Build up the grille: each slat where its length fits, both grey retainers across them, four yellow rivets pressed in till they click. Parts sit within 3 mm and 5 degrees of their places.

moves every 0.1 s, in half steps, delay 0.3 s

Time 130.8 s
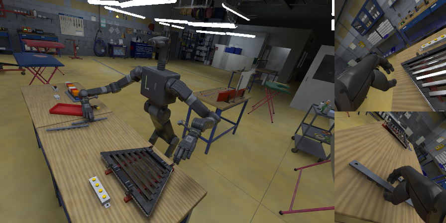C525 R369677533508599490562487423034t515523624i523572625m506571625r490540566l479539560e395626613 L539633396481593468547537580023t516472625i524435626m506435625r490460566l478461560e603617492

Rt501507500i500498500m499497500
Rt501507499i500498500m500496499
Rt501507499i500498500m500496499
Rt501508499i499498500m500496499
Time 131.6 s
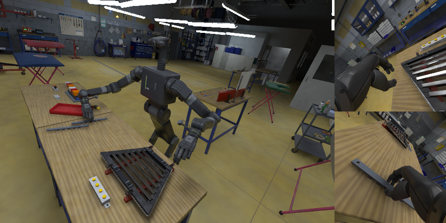C525 R369677533508599490562487423018t516533625i523567626m504565626r490540566l479539560e395626613 L539633396481593468547537580023t516472625i524435626m506435625r490460566l478461560e603617492

R498492500t499510497i501497500
R498478500
R498454500
R500432500
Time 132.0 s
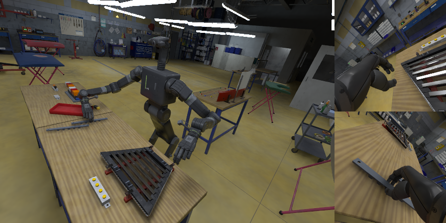C525 R369677533508599490562487423017t515535625i522568626m503566626r490540566l479539560e395626613 L539633396481593468547537580023t516472625i524435626m506435625r490460566l478461560e603617492

R500418500
R498416500
R498428500
R498446500
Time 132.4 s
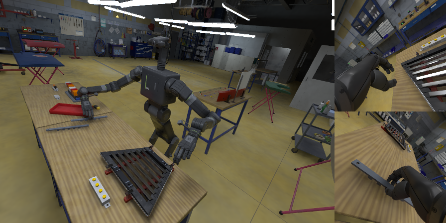C525 R369669533508599490563488423017t515536625i523568627m503567626r490540566l479539560e394624614 L539633396481593468547537580023t516472625i524435626m506435625r490460566l478461560e603617492

R500466498
R498484500
R498494500
hold
